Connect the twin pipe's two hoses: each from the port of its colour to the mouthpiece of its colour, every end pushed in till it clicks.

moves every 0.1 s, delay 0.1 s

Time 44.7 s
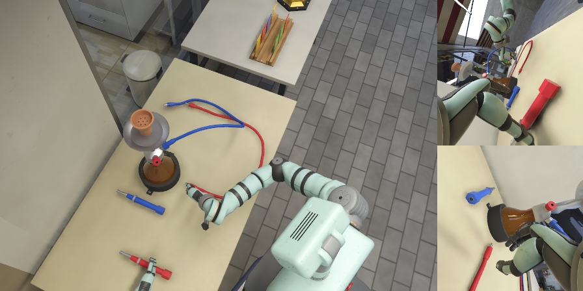C563 R478852377508589545422478558030t513518604i518561605m504561606e556820385 L435856300481585549463541416081t513510603i518411604m503410605e489841217

R503502508496518502500
R504501508496518502500
R503501507496518503500e493505486
R503502506496518503500e492502487
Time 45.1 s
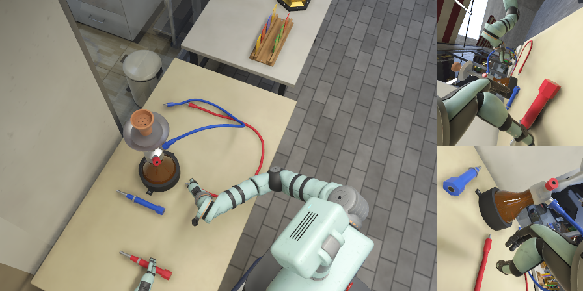C563 R479853380517592535442480579030t513518604i518561605m504561606e554824378 L435856300481585549463541416081t513510603i518411604m503410605e489841217

R502501506497518504500
R502501506497517505500
R502501506496517505500
R502501506496518505500
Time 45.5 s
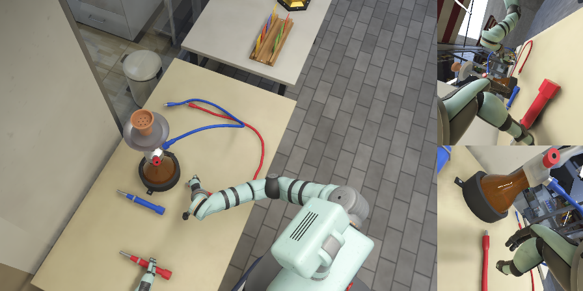C563 R479855383519595524467483593030t513518604i518561605m504561606e551827371 L435856300481585549463541416081t513510603i518411604m503410605e489841217

R502502505497518505500
R502501504497517506500
R502501504497517507500
R501501503497517507500e493497492
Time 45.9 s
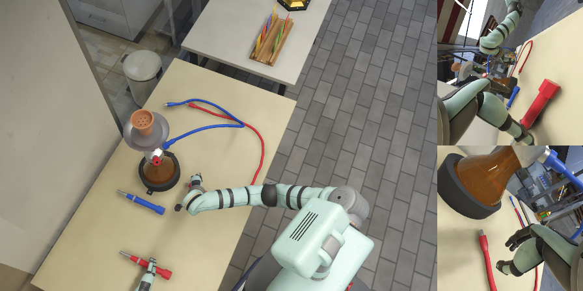C563 R480856385516598514495487599030t513518604i518561605m504561606e548828364 L435856300481585549463541416081t513510603i518411604m503410605e489841217

R501501503497516507500
R501500503497516507500e494495497
R501501503497517507500e494493500
R501501503497517507500e494492500
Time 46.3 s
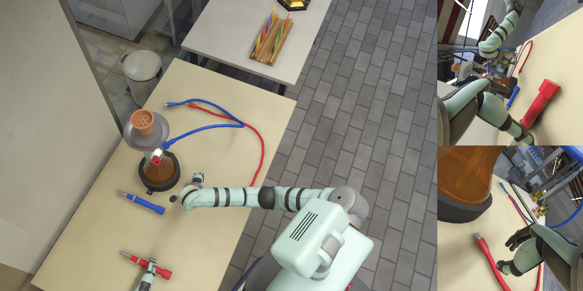C563 R479857386508600506522493597030t513518604i518561605m504561606e545826362 L435856300481585549463541416081t513510603i518411604m503410605e489841217

R501500502497515507500e496493501
R502500502497512506500
R502500502498509504500
Re498497503
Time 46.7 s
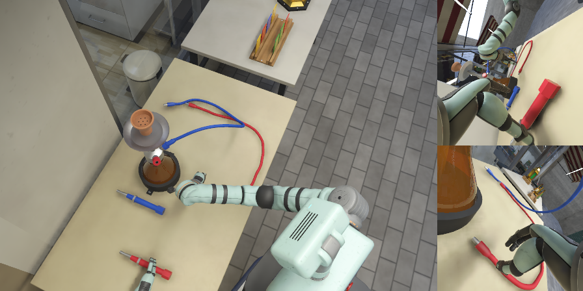C563 R479858387500600501541500591030t513518604i518561605m504561606e544824362 L435856300481585549463541416081t513510603i518411604m503410605e489841217

R502498500500501501500
hold
hold
Lt500498501i500502501m500503500
Lt500492501i500508501m500508500
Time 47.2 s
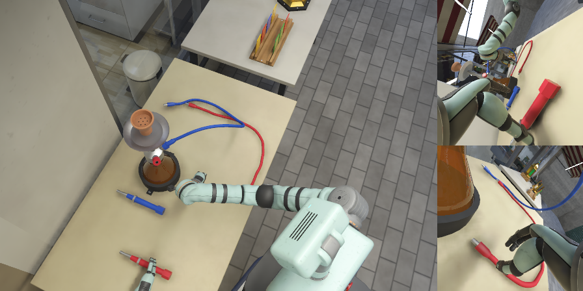C563 R479858387499600501541500591030t513518604i518561605m504561606e544824363 L435856300481585549463541416081t513510603i518411604m503411605e489841217

Lt500489501i500511501m500512500
Lt500488500i500512500m500512500
Lt500488500i500511500m500512500
Lt500488500i500511500m500512500
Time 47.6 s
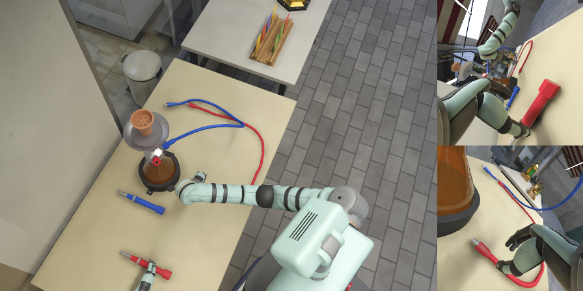C563 R479858387499600501541500591030t513518604i518561605m504561606e544824363 L435856300481585549463541416058t513496604i518426605m503425605e489841217

Lt500495500i500503500m500502500
Lt500489499i500507499m500503499
Lt500497500i500503500m500504500
Lt500494500i500505500m500504500
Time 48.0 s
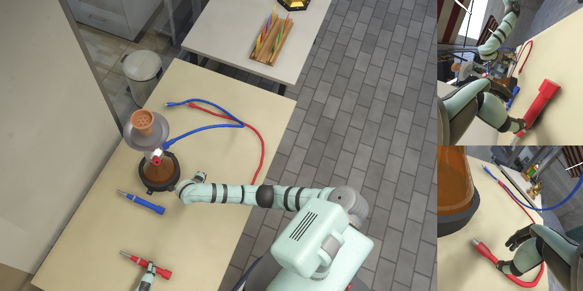C563 R479858387499600501541500591030t513518604i518561605m504561606e544824363 L435856300481585549463541416041t513486604i518434605m504431605e489841217

Lt500501500i500501500m500501500
Lm500501500
L501500501i500499500
L499507505
L497515510
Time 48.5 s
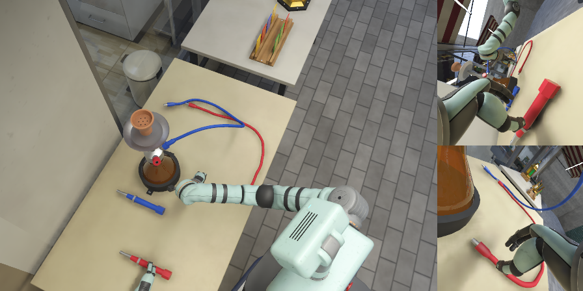C563 R479858387499600501541500591030t513518604i518561605m504561606e544824363 L435857300481585550463541416040t513487604i518435605m504434605e489842218

L497519513
L497520514
L497518513
L497515511
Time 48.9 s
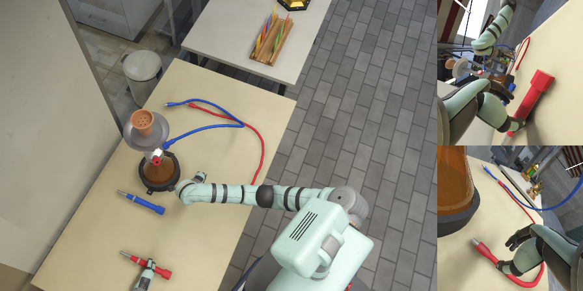C563 R479858387499600501541500591030t513518604i518561605m504561606e544824363 L433866306482585550463541417040t513487604i518434605m504434605e489844225

L499508506
hold
L501500500
Lt501499501i500503500m500502500
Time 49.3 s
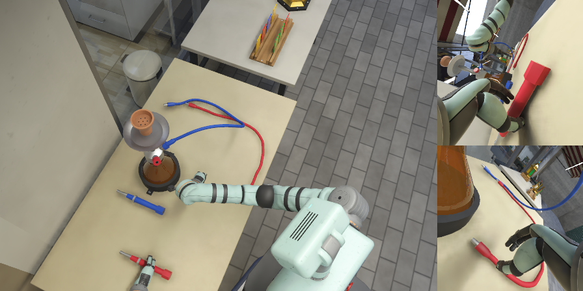C563 R479858387499600501541500591030t513518604i518561605m504561606e544824363 L432869308481585549463541416039t512486604i518434605m504434605e489845227

Lt501496501i500505500m500505500
hold
Lt501496500i500505500m500505500
Lt501496500i500505500m500505500
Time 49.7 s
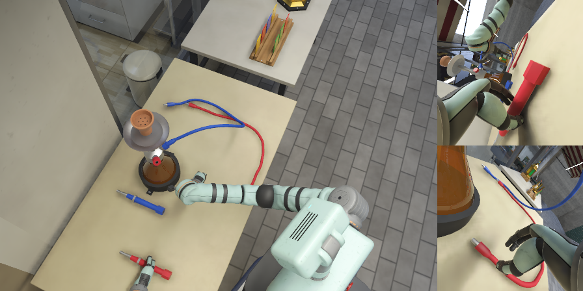C563 R479858387499600501541500591030t513518604i518561605m504561606e544824363 L432869308481585549463540416029t512481605i518440605m504439605e489845227

Lt501496500i500505500m500505500
Lt501496500i500505500m500505500
Lt501496500i500499500m500505500
Lt500496500m500499500
Lt501493498i500506498m500502499
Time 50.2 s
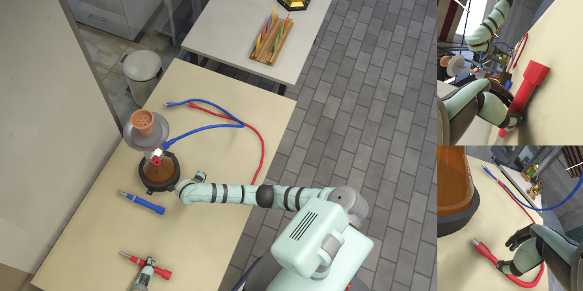C563 R479858387499600501541500591030t513518604i518561605m504561606e544824363 L432870308481585549463541416021t512478605i518443605m504444606e489845227

Lt501486495i500512497m500505498
Lt502480493i499516496m500509497
Li499514496m500508497
Lt502480493
hold
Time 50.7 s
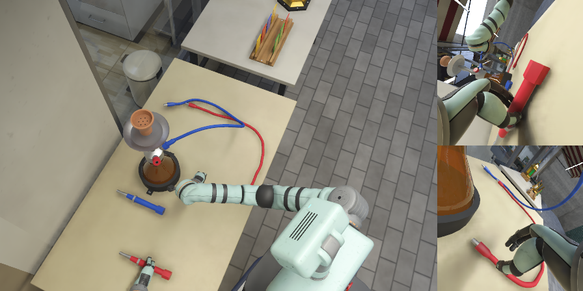C563 R479858387499600501541500591030t513518604i518561605m504561606e544824363 L432870308481585550463541416018t512476604i517445605m503445605e489845227

hold
Li500514495
hold
L502497500
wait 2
L501484500
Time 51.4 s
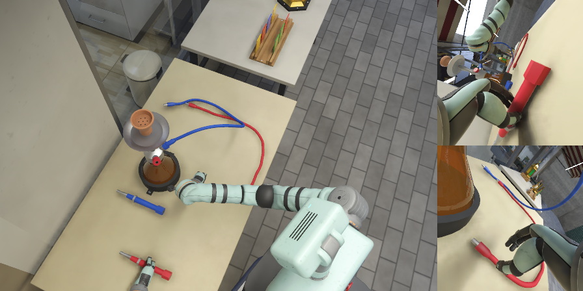C563 R479858387499600501541500591030t513518604i518561605m504561606e544824363 L432869308481585549463541416018t512476604i518445605m503446605e489845227

L502471501498499501500
L503473502494494502500
L503480503491490503500e498496496
L503485503489489504500e498498499
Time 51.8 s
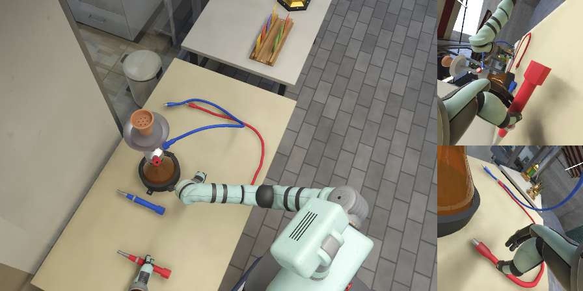C563 R479858387499600501541500591030t513518604i518561605m504561606e544824363 L433860309477588542468534412018t512476604i518445605m503446605e487842224

L503489503489488503500e495497500
L503491504489488503500
L503491504489489503500
L503492504488489502500
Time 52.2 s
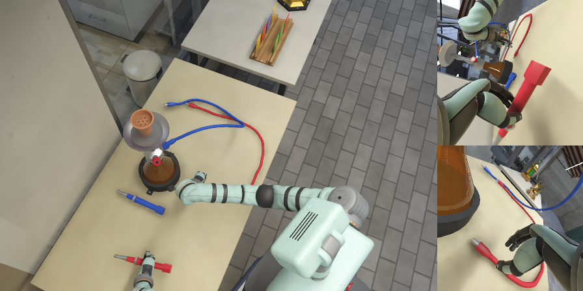C563 R479858387499600501541500591030t513518604i518561605m504561606e544824363 L433856309466592521483517403018t512476604i518445605m503446605e484841224

L503492504488488501500
L503493505488488500500
L503495505488488500500
L503496506489488500500
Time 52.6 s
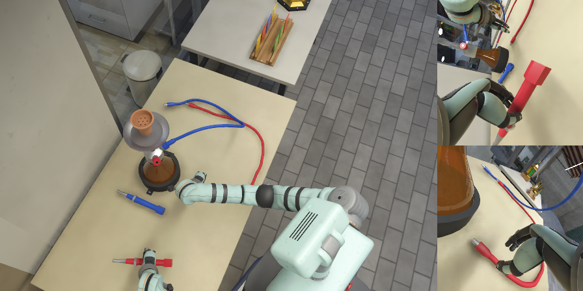C563 R479858387499600501541500591030t513518604i518561605m504561606e544824363 L433854311463593497501498400018t512476604i518445605m503446605e479839230

L503497507489488499500e490498525
L503500506488488498500e491498527
L503501506488488498500e491497527
L503502506488488497500e493498527
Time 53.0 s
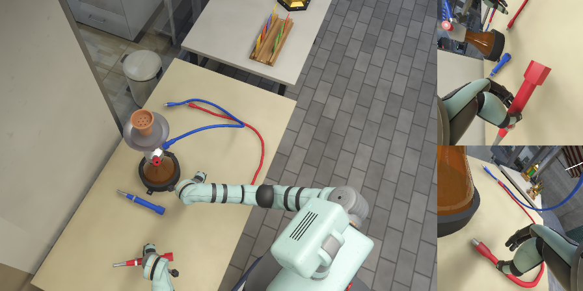C563 R479858387499600501541500591030t513518604i518561605m504561606e544824363 L434855312468591474520480404018t512476604i518445605m503446605e475838240

L502503505488488497500
L501506504489489497500
L501509504490489496500
L502515504492492497500
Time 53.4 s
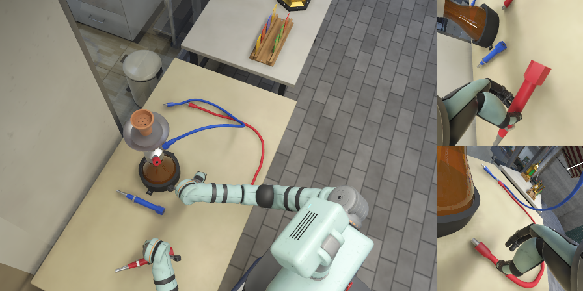C563 R479858387499600501541500591030t513518604i518561605m504561606e544824363 L435858314479586454535462414018t512476604i518445605m503446605e473837251

L503520503495496498500
L502521501
L502519501500499500500t502485495i499510497m500505498
L502511500t500495499i500504499m500502500
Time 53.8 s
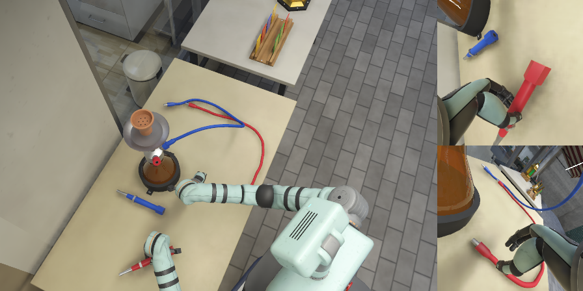C563 R479858387499600501541500591030t513518604i518561605m504561606e544824363 L435867314485583447539456419018t512476604i518445605m503446605e475838253

Lt500501500i500499500m500499500
Lt500501500i500499500
Lt500501500i500498500m500498500
Lt500502500i500498500m500497500
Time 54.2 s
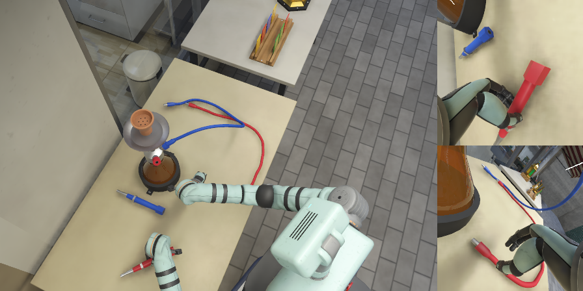C563 R479858387499600501541500591030t513518604i518561605m504561606e544824363 L435869314485583447540456420022t512478604i518444605m503444605e475838253

Lt500506500i500494500m500494500
Lt500510500i500491500m500490500
Li500490500m500492500
Li500490500
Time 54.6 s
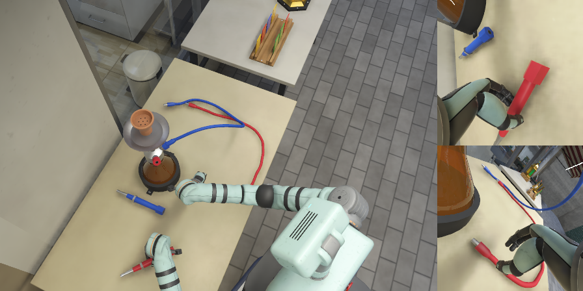C563 R479858387499600501541500591030t513518604i518561605m504561606e544824363 L435869314485583447540456419034t512485604i518439605m503436605e475838252

Lt501502500i500490500
Li500491500
Li500491500
Li500491500
Li501490501
hold
Li501490501
R501500500
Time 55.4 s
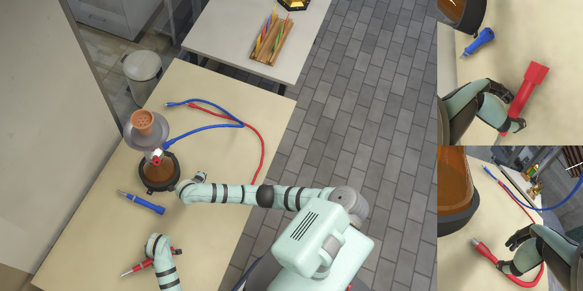C563 R479858387499600501541500591030t513518604i518561605m504561606e544824363 L435869314485584447540456419041t513488604i517435605m503433605e475838253

R501507500 L502500500503499497500i501490500
R501515501 L503499501506498494500i501489500
R501520501 L504499501508498492500i502490500
R501521501 L505498500511497490500
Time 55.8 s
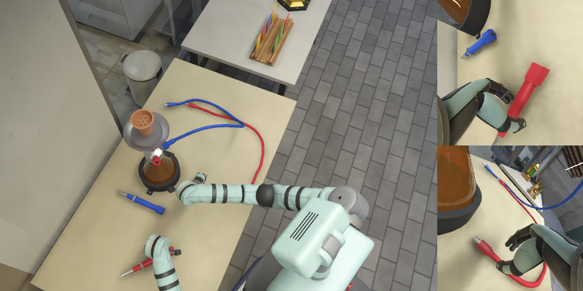C563 R479863387499600501541500591030t513518604i518561605m504561606e544824364 L436868315491587452539459417043t513488604i517431605m503433605e475839251

R502518501499500500500 L505498500512496488500
R502514500 L505497500512496488500i501497500
R501508500500499500500 L505497500512496488500i501500500
L505497500512496488500i499507500
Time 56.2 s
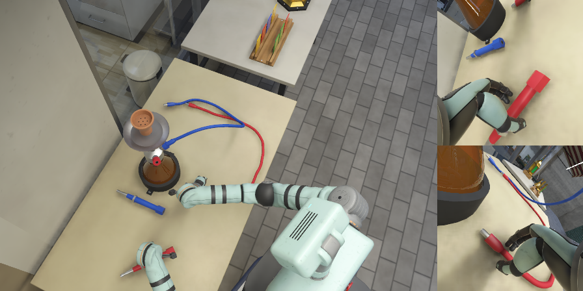C563 R479872387500600500541500591030t513518604i518561605m503561605e544823365 L438868316509595469537468413046t513488604i519425605m503433605e477840248

R502500499 L505497501512496489500i499508500
Rt500500501 L505498501512496489500
L505498501513497488500
L506499500513497488500
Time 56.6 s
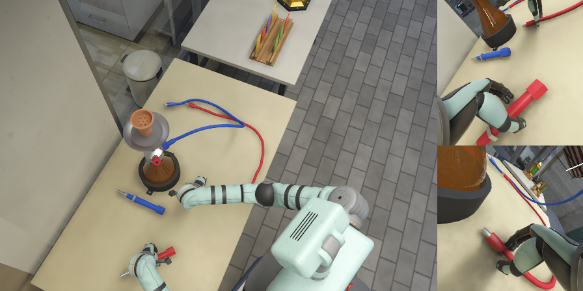C563 R479872387500600501541500591030t513518604i518561605m504561605e544823365 L441868317528595488537478410043t513488604i518432605m503433605e479842245

L505500500512496489500e510507499
Rt500499500 L505500501512496489500
L505501501512496489500
Rt500498500 L505501501512496489500
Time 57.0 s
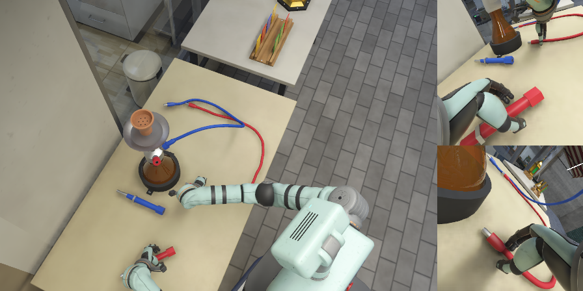C563 R479871387499600500541500591029t513519605i518561605m504561605e544823365 L443868317544589509539489409042t513488604i518433605m503433605e484845243

L506501500512496489500
L506501500511497489500
L504501501508498492500
L503500501506498495500
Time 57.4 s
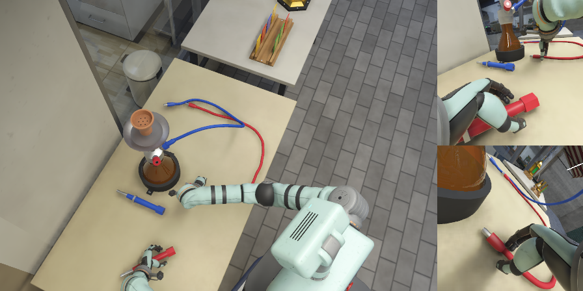C563 R479871387499600500541500591030t513519604i518561605m504561605e544823365 L446869318557578525543498410042t513488604i518433605m503433605e487847243

L502499500503498497500
Rt500498500
L501499500500500500500
Rt500502500i500498500m500497500 Lt500498500i500503500m500502500
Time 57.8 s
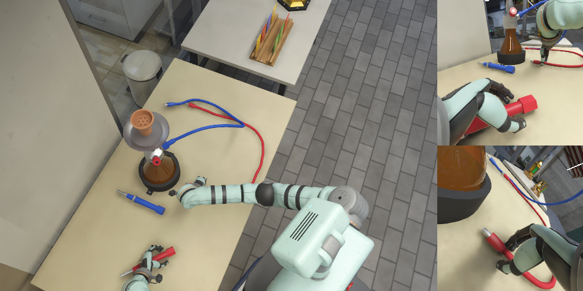C563 R479872387500600500541500591030t513518604i518561605m504561605e544823365 L446869318560574530545500411042t513488604i518433605m503433605e488847243

Rt500504500i500496500m500495500 Lt500496500i500505500m500505500
Ri500496500 Lt500496500i500505500
Rt500505500i500496500m500495500 Lt500496500i500505500m500505500
Ri500496500m500495500 Lt500496500i500505500m500505500
Rt500505500i500496500m500495500 Lt500496500i500505500m500505500
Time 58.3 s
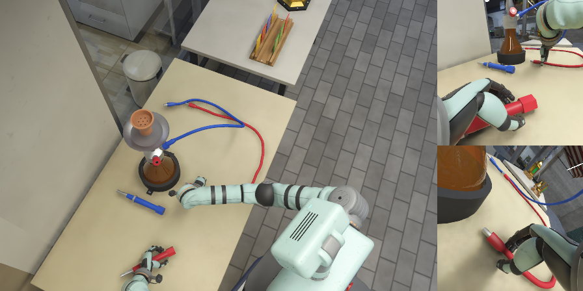C563 R478871387499600500541500591023t513520605i518556605m504555605e544823365 L446869318560574530545500411032t513484604i518439605m503439605e488847243

Rt500506500i500495500m500495500 Lt500496500i500505500m500505500
Ri500495500m500495500 Lt499496500i500505500m500505500
Rt500508499i500495500m500495500 Lt499496500i500505500m500505500
Rt500508499i500495500m500494500 Lt500496500i500505500m500505500
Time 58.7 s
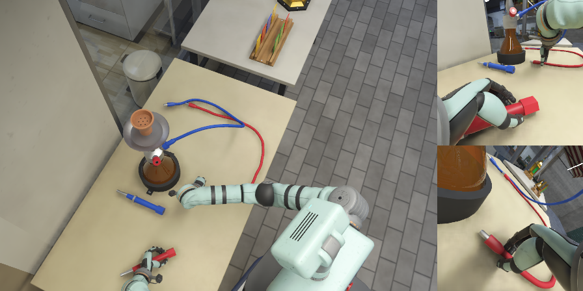C563 R478871387499600500541500591016t513522605i518550605m504549606e544823365 L446869318560574530545500411022t513479604i518445605m503445605e488847243

Rt500508499i500495500m500494499 Lt500495500i500505500m501500500
Rt500508499i500495500m500494499 Lt500501500i500505500
Rt500505499i500495500m500498499 Lt500498499i500501499m500502499
Rt500504499i500494499 Lt501490498i499505498m500505499
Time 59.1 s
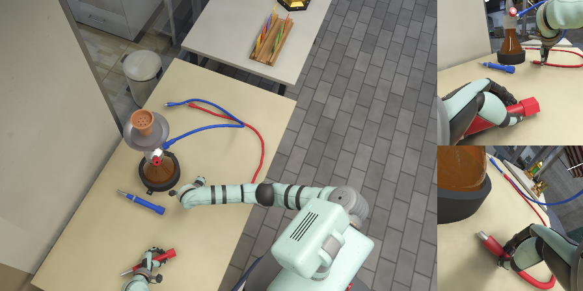C563 R479871387499600500541500591010t513523606i518545606m503546606e544823365 L446869318560574530545500411019t513479605i518449606m504445605e488847243

Ri500493498 Lt502481494i499510496m500507498
Rt501515496i499492497m500495498 Lt502477492i499513495m500508497
Rt503533486i498481490m501489494
Rt506547472i496471481m501483490 Li499513495m500509497
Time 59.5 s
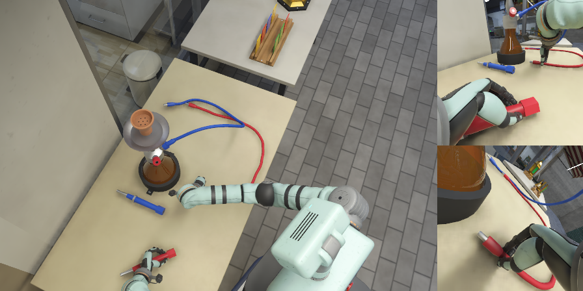C563 R479871387499600500541500591009t513523605i518544606m503546606e544823365 L446869318560574530545500411015t513476604i518450605m503447605e488847243

Rt508549467i496468478m501482489 Lm501509496
hold
hold
Rt508549467i496467477m501481488
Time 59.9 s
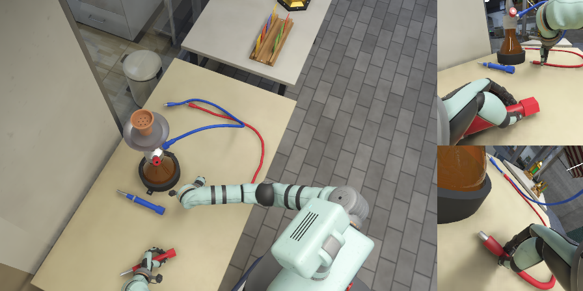C563 R479871387499600500541500591008t513525605i518544606m504546606e544823365 L446869318560574530545500411015t513476604i517450605m504447605e488847243

Ri496466477m501480488
R502499500
R503491498501500504500
R503482494503499508500
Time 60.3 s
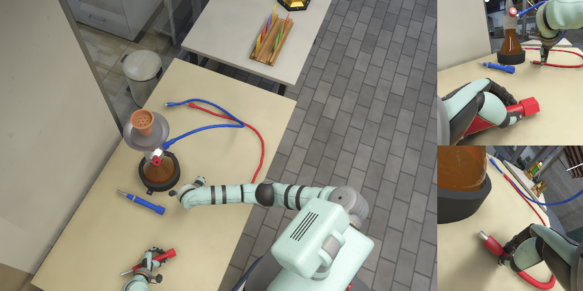C563 R479871387499600501540500591008t513525605i518544606m504546606e546825365 L446869318560574530545500411015t513476604i517450605m504447605e488847243

R503473486505497511500
R503470477505494512500
R503475470504490511500
R503483466503488509500
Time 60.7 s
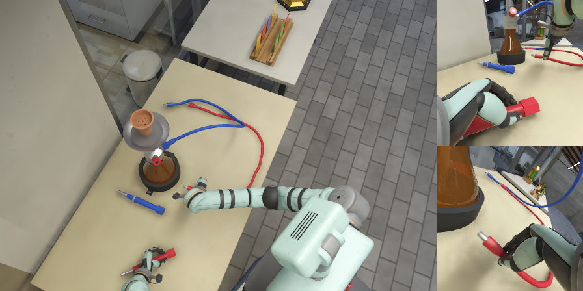C563 R479860380481598506534500594008t513525605i518544606m503547606e553834362 L446869318560574530545500411015t513476604i517450605m504447605e488847243

R502490466502486505500e509508499
R501495468501484502500e506503505
R501498471500483500500
R501500473499483500500
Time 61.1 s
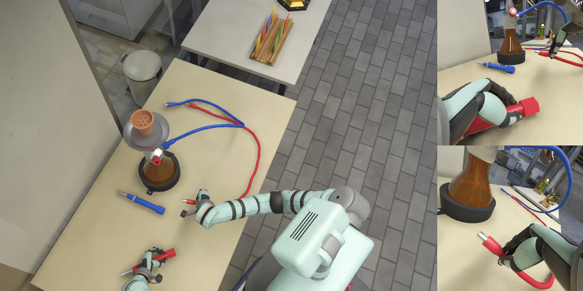C563 R479857365473596504511499599008t513525605i518544606m503546606e557836362 L446869318560574530545500411015t513476604i517450605m504447605e488847243

R501501473499483499500
R501501474500484498500
R500502473500484498500i496465476 Lt501479493
R499503472500483498500e495492508
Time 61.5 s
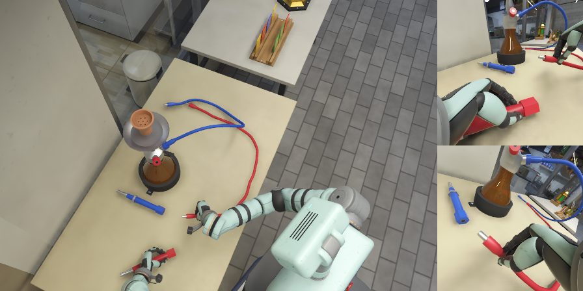C563 R479858353475597498486499599008t514525605i518544606m503546606e557836364 L446869318560574530545500411015t513476604i517450605m504447605e488847243

R498505470500483496500e492491505
R496508469501485495500t507550466e489491498
R493512469502487493500
R492514471503490491500
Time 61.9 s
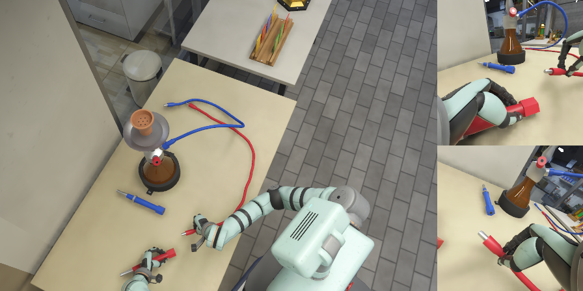C563 R477862339482598494462499593008t514525605i518545606m503546606e552832363 L446869318560574530545500411015t512476604i517451605m504447605e488847243

R492512479503494492500m501480487e481487488
R493510488503497493500e481483494
R494509493503498493500e483484494
R495506495502498494500e486487493
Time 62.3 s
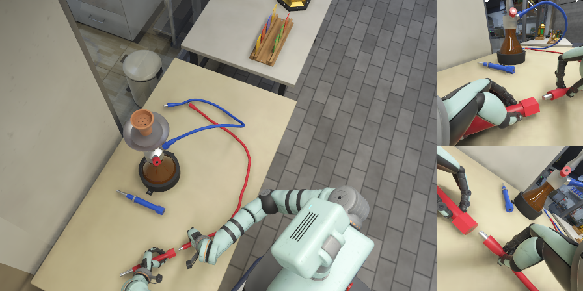C563 R474868331495600499455499589008t514525605i518545606m504546606e544826358 L446869318560574530545500411015t512476604i517451605m504447605e488847243

R498502497501499497500
hold
hold
hold
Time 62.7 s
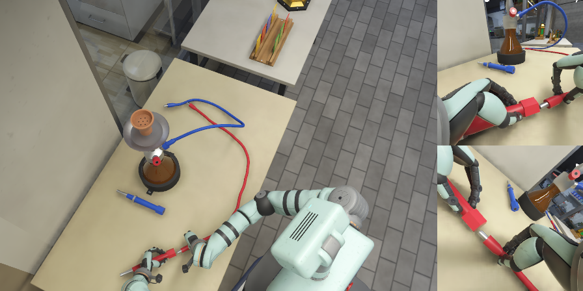C563 R473870330500600500453499589008t514525605i518545606m504546606e542825357 L446869318560574530545500411015t512476604i517451605m504447605e488847243

hold
R500499501500502500500e497497500
R500499502499504501500e496495500
R500498502499505501500e496494500
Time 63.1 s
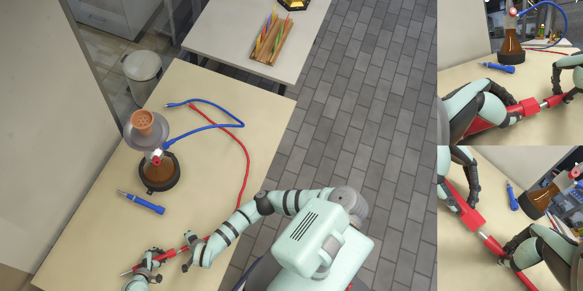C563 R473870330499600500456500590008t514525605i518545606m504546606e542824357 L446869318560574530545500411015t512476604i517451605m504447605e488847243

R500498501500505501500 Lt501479493i500511496m500509496
hold
R501498500
hold
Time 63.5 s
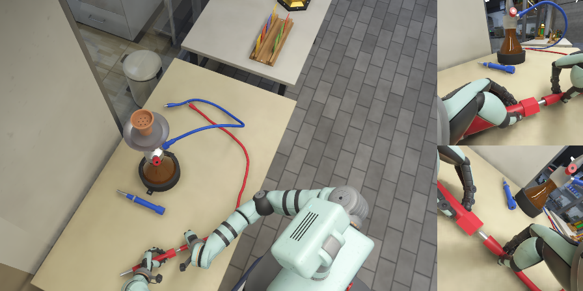C563 R472870331498600500460499592008t514525605i518545606m504546606e541823356 L446869318560574530545500411015t512476604i518451605m504447605e488847243

hold
R501498499500502500500e496495500
R501498497500504500500e494493499
R500498496500504500500e494493497
R498498497500503500500e494492496
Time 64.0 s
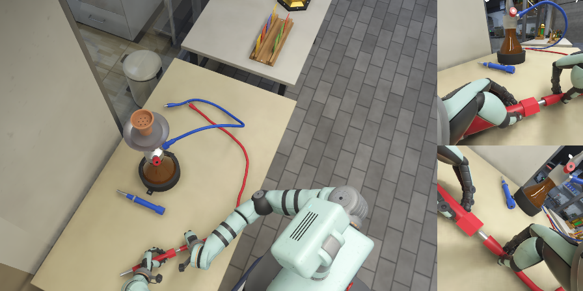C563 R472870330498600500464499593008t514525605i518545606m504546606e539821355 L446869318560574530545500411015t513476604i518451605m504447605e488847243

R495498497e493490495
R493498496e492489494
R492498496e491489493
R492498496499501501500e491489492
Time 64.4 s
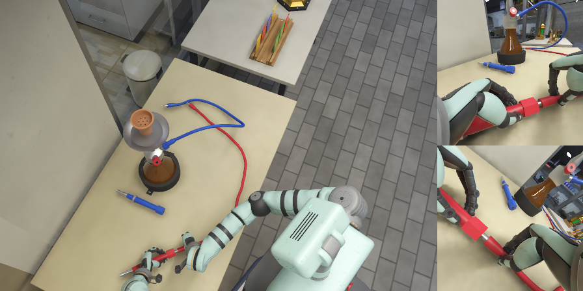C563 R469870328498600500466499594008t514525605i518545606m504546606e536817353 L446869318560575530545500411014t511476604i518451605m504447605e488847243

R491498495499502501500e492489490 L503499501
R491497495500502500500e492488488
R491497495500502500500e491489486
R490497495500502501500e492489485 Lt506480493m500511495
